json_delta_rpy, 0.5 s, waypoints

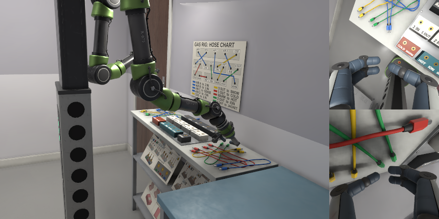R 597 -163 878, 56 43 -71, -31 90 30, 16, tips 0 -17 130, 12 16 131, -12 16 131. L 356 339 1062, 0 30 -95, 46 -85 -27, 16, tips 0 17 129, 12 -16 131, -12 -16 131. Base. Camera -215 -1118 1334, 41 88 -24, 91 -42 3

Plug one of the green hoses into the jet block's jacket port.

{"right": {"position": {"x": -10.6, "y": -3.9, "z": -12.0}, "rotation": {"roll": -2.5, "pitch": 3.5, "yaw": -2.9}, "thumb": {"thumb_x": 0.0, "thumb_y": 0.5, "thumb_z": 0.2}, "index": {"index_x": 0.0, "index_y": 0.3, "index_z": 0.1}, "middle": {"middle_x": 0.0, "middle_y": 0.3, "middle_z": 0.1}}, "left": {"position": {"x": 0.2, "y": 0.0, "z": 0.0}, "grip": 0.13, "thumb": {"thumb_x": 0.0, "thumb_y": 0.2, "thumb_z": 0.1}, "index": {"index_x": 0.0, "index_y": -0.1, "index_z": -0.2}, "middle": {"middle_x": 0.0, "middle_y": -0.1, "middle_z": -0.2}}, "base": {"forward": 0.0, "left": -0.1, "turn_left": 0.0}}
